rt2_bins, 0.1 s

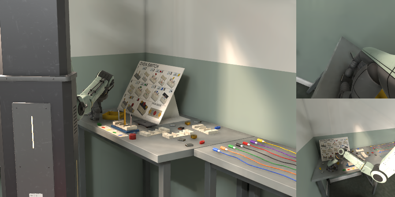R 634 -46 -3, 3 1 -100, 88 47 4, 7, tips 22 37 128, 24 74 130, 8 52 89, -13 48 79. Base. Camera -1642 -491 545, 98 7 -19, 7 -100 0

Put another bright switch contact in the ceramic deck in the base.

0 128 128 128 128 128 128 249 128 129 128 128 128 128 128 128 128 128 128 127 128 128 128
